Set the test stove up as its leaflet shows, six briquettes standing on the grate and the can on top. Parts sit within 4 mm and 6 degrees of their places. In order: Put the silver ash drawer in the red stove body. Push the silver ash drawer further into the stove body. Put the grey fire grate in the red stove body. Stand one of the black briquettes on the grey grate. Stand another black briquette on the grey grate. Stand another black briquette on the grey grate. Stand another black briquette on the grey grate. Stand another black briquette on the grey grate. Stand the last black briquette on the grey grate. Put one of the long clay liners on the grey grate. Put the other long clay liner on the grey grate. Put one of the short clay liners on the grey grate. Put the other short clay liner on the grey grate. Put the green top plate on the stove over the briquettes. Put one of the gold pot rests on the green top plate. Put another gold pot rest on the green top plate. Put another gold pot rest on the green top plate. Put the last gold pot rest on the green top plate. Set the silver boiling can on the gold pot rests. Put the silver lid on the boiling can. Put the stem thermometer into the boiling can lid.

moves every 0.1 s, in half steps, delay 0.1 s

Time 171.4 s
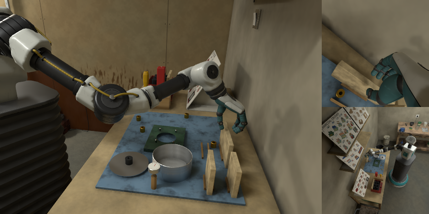C523 R568594430500600500600500495029t515525625i521569626m504569625r487570622l472571609e469562402

R494526499
R496516501
R497506499
hold
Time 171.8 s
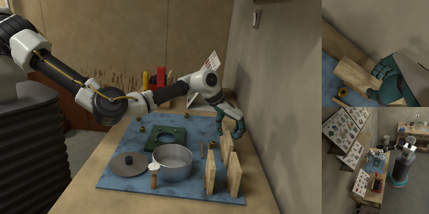C523 R568600430500600500600500495029t515525625i521569626m504569625r487570622l472571609e468565403

hold
Rt500506500i500494500m500495500r500495500l500495500
hold
Rt500506500i500493500m500495500r500495500l500495500
Rt500505500i500493500m500495500r500495500l500494500
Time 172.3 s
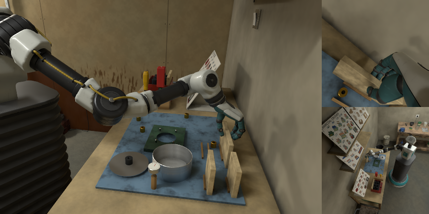C523 R568600430500600500600500494020t515529625i521564626m504565625r487565622l472567610e468565403

Rt500505500i500493500m500495500r500495500l500494500
Rt500505500m500495500r500495500l500494500
Rt500500499i500499499m500495500r500495500l501494500
Rt500500499m500498500r500495500l501494500
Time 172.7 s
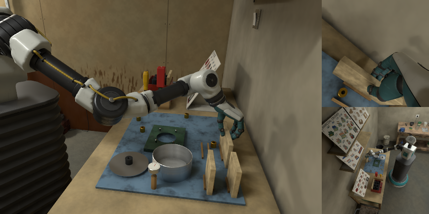C523 R568600430500600500600500494013t515532625i521560627m504560626r487560622l472560610e468565403

Rt501511497i499491498m500499499r500493500
Rt502521494i499487497m500498498
Rt503528491i499484495m500496498r501496499
Rr501494498
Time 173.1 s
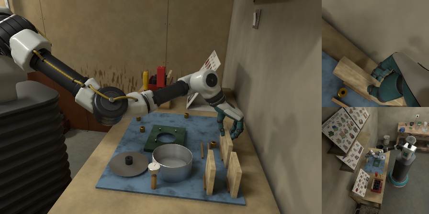C523 R568600430500600500600500495011t515532625i521558626m504559625r487556623l473555610e468565403

R496494501t502526490m500495498l500499500
R496482501r501494497
R497462499i499484494r501494497
R500438500m500496498
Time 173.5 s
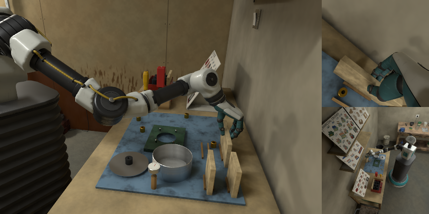C523 R568599430500600500600500495010t516533625i521559627m504558625r487556622l473554610e468565402

R503418501
R510406500
R517398500
R523398501
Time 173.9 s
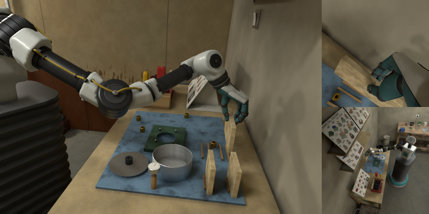C523 R570582430500600500600500494010t516533625i521559627m504558625r487555622l473554610e472559404

R527400504
R529414504t500524491i499483493r501496498
R527430504
R521448502
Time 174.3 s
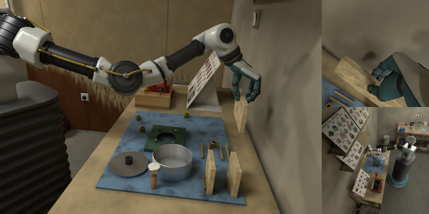C523 R577564431500600500600500494010t516533625i520559627m504558625r487555622l473554610e478548417

R516462501
R506480501
hold
hold
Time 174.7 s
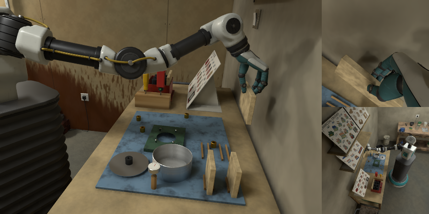C523 R581558431500600500600500495010t516533625i520559626m504558625r487555622l473554610e481538425

R494494499
hold
hold
Rt499524491i500482493m500497499
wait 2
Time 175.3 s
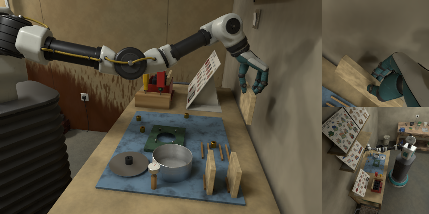C523 R581558431500600500600500494010t516533625i521559626m504558625r487555622l473554610e481538425

B501502503
B502508513
R492492503 B504516527
B507525541
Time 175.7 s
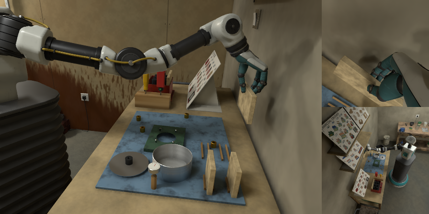C523 R581559433500600500600500495010t516533625i522559626m504558625r487556622l473554610e480538428

B509532553
B510538563
B511542569
B511544572
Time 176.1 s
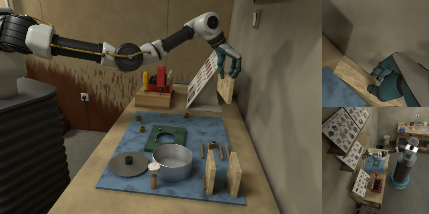C523 R570558480500600500599500511010t516533625i522559626m504558625r487556622l473554610e473539457

B511544572
B510543570
B509538564
B508532555
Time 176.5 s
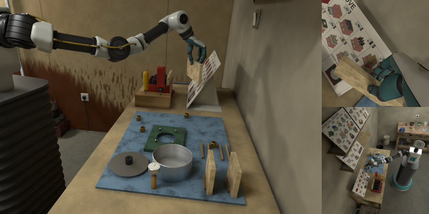C523 R545558539500600500595500532010t516533625i522559626m504558625r487556622l473554610e455538495

B507526543
B506519530
B503509515
hold
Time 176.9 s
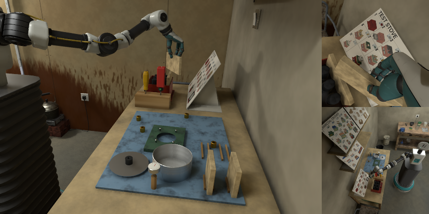C523 R522558572500600500589500545010t516533625i522559626m504558625r487556622l473554610e440538517

hold
Rt498524491m501497499
hold
hold
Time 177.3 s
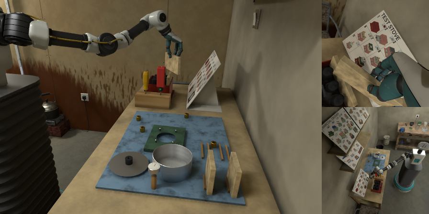C523 R522559573500600500589500545010t515533625i522559626m504558625r487556622l473554610e439538518

hold
hold
hold
hold
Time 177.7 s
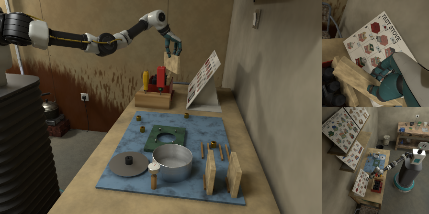C523 R521558574500600500589500546011t515533625i522558626m505558625r487556622l473554610e439538518

hold
R479490505500508500500
R461486514500518500500
R444490524500526500500
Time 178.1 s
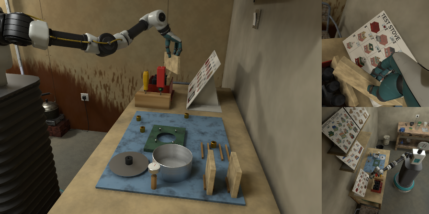C523 R521558574500600500589500545011t515533625i522558626m505558625r487557622l473554610e438539518

R434498528501532502500
R428508530501536502500
R425514532501538502500
R424524535501538502500
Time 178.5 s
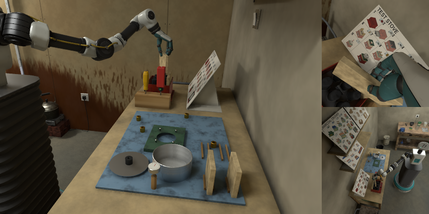C523 R508558580499600501597500522011t515533625i522558626m505558625r487557622l473554610e432545523

R428532533501536502500
R442544525498528501500
R460552516498520501500
R477548506
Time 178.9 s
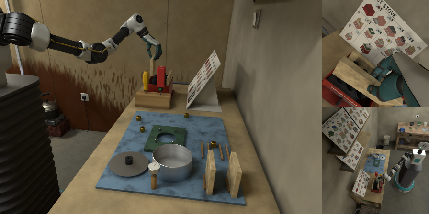C523 R494566588499600502600501497011t515533625i522558626m505558625r487557622l473554610e423551530

R492534498
R498514497t499524491i498482492
hold
hold
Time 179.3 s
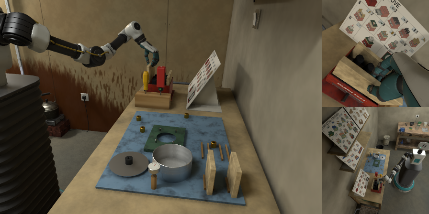C523 R492575588498600501600502493010t515533625i522558626m505558625r487557622l473554610e421555529

hold
hold
R497494499
hold
R497494499502502499500
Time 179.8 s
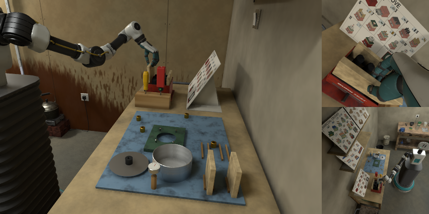C523 R491575589498600501600502493010t515532625i522558626m505558625r487557622l473554610e421555530

hold
R496494498500500500500
R498494497
R499496498
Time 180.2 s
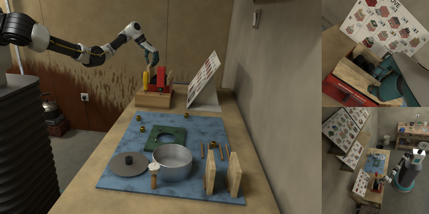C523 R491575589499600502600502492010t515532625i522558626m505558625r487557622l473554610e420555530

R502500499498504504500
R502504499t500524491m500498500
R499506498
R498508497
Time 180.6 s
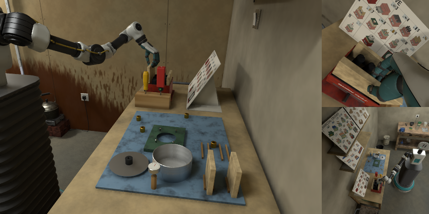C523 R492577589497600501600503491011t515532625i522558626m505558626r487557622l473554610e420553531

R498508497500500500500
R498504497
hold
R496494498
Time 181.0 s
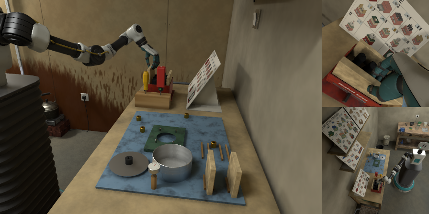C523 R492579589496600501599504491011t515532625i522558626m505558626r487557622l473554610e420554530

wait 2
R496508498
R494522499500502500500
R493534497
R493532497
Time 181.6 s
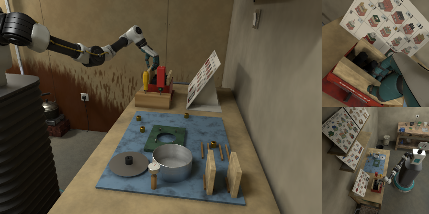C523 R492582589496600500599504490011t515532625i522558626m505558626r487557622l473554610e420555530

R493526497
R496516498
R496508498t501524491
R496502498
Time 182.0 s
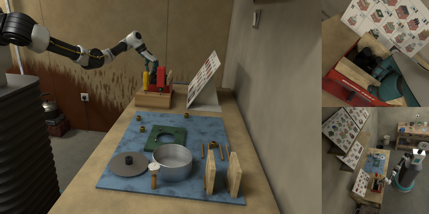C523 R491589589496600500599504490011t515532625i522558626m505558626r487557622l473554610e419558529

R496498498
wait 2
R496498498t500513497i499491497m500499500r500497499
Rt501500500i500499500m500499500r500499500
Rt500498500i500502500m500502500r500502500l500502500
Rt500496500i500504500m500504500r500504500l500505500
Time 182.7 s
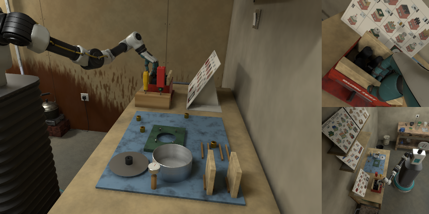C523 R491590589497600500599504490011t515532625i522558626m505558626r487557622l473554610e419558529

Rt500493499i500510499m500510499r500513500l500513500
Rt500494499i499510499m500508499r500510499l500511500
Rt500498499i499506499m500505499
Rt500501500i500501500m500501500r500501499l500505500
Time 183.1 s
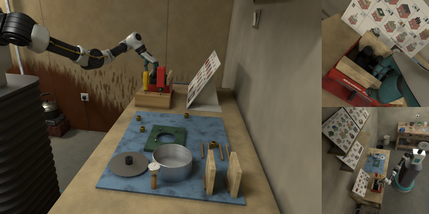C523 R491590589496600500599504490026t515525625i522567625m504566625r487567622l473564610e419558529

R498486497t500502500i500498500
R498468497
R501448494500498500500
R506432491500496500500
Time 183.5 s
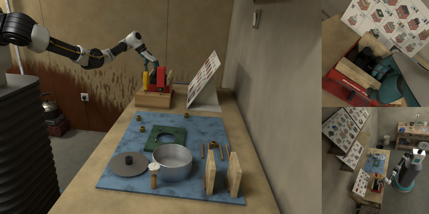C523 R491587589496600500599504490026t515526624i521567625m504568625r487568621l473569610e419557529

R516420484500492500500
R525414476501486497500
R533416467501480497500
R540422463500478500500
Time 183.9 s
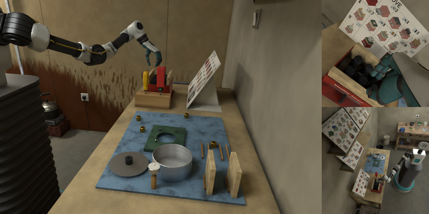C523 R495572587497600500600503496026t515526624i521567625m504567625r487568621l473569610e423552529

R542432462500478500500
R538448464501480497500
R532462469501482497500
R523474477500486500500
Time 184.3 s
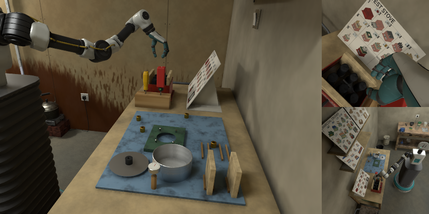C523 R504559579498600500599502512026t515526624i521567625m504567625r487568621l473569610e431547524

R513482484500492500500
hold
hold
hold
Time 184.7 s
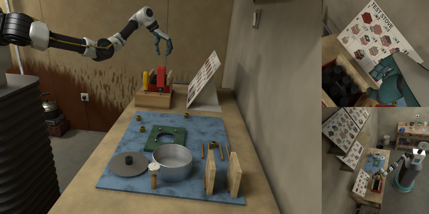C523 R508556576498600500598502519026t515526624i521567625m504567625r487568621l473569610e434545522

B498499498
B493497491
B486493481
B479490470
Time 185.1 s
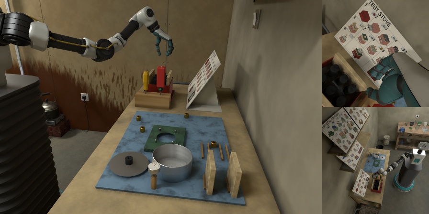C523 R510556571498600499599502517026t515526624i521567625m504567625r487568621l473569610e434545519

B471487461
B465484454
B461482448
B457481443
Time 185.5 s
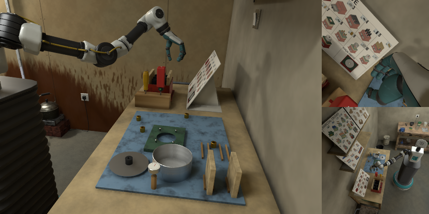C523 R525556533498600500600502504026t515526624i521567625m504567625r487568621l473569610e443545494

B455480439
B455481439
B455481439
B457481442
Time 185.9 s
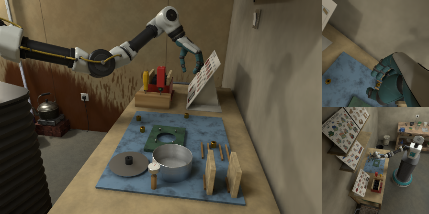C523 R537556475498600500599502486026t515526624i521567625m504567625r487568621l473569610e449545453

B461482448
B465484454
B472487462
B478490470
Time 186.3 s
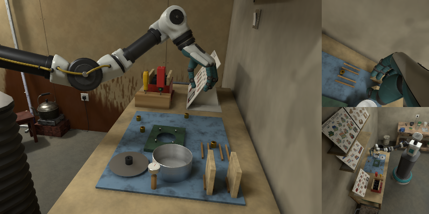C523 R539556425498600501596502471026t515526624i521567625m504567625r487568621l473569610e448545416

B485493480
B493497490
hold
hold
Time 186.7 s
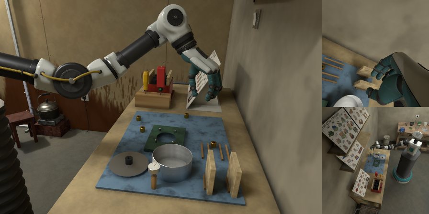C523 R537555409498600501594502466026t515526624i521567625m504567625r487568621l473569610e446545401

hold
hold
hold
hold
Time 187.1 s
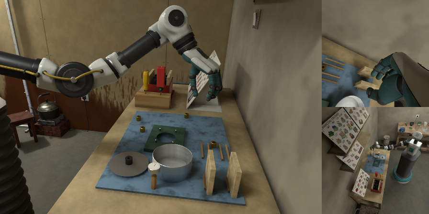C523 R538556410498600501594502466026t515526624i521567625m504567625r487568621l473569610e446545401

hold
hold
R504504481500492500500t500498500i500502500m500501500r500501500l500502500
R511516459499484498500
